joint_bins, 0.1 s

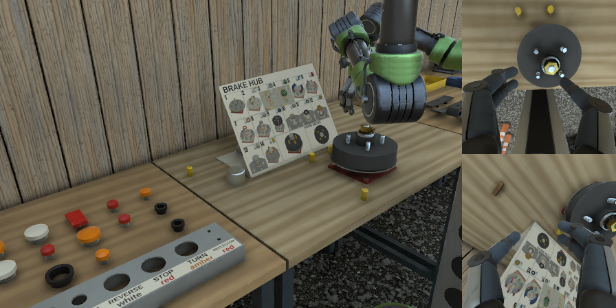R joints -16 -10 121 -31 -85 -131, 430 -180 215, 0 1 -100, -80 61 1, 59, tips 0 -39 145, 12 38 146, -12 37 146. L joints -34 -14 124 35 -89 123, 303 -9 215, 0 -1 -100, -13 -99 1, 67, tips 0 43 145, 12 -41 147, -12 -41 147. Torso joints 837. Base. Camera -415 961 618, 74 -52 -43, -59 -81 -5

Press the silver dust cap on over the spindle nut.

129 129 125 128 130 128 121 128 128 128 128 128 128 128 128 128 144 124 134 128 126 129 138 128 128 128 128 128 128 128 128 128 128 128 128 128
